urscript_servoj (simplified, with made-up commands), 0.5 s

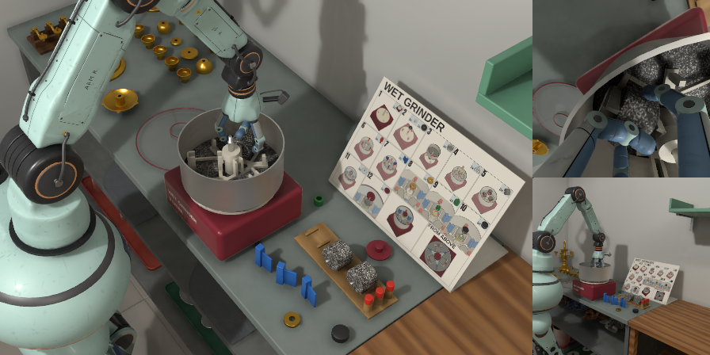R joints -1 27 114 3 31 150, 455 16 182, 5 3 -100, -87 -49 -6, 53, tips 0 28 103, 33 19 147, -33 18 148. Torso joints 312. Base. Camera -258 -1009 1365, 41 55 -73, 80 -60 0
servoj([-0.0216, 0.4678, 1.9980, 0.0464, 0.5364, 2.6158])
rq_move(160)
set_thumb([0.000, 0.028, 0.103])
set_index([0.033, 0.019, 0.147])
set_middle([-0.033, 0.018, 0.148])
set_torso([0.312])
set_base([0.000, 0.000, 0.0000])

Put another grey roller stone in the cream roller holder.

servoj([-0.0220, 0.4694, 1.9962, 0.0449, 0.5376, 2.6173])
rq_move(143)
set_index([0.039, 0.022, 0.147])
set_middle([-0.038, 0.021, 0.147])
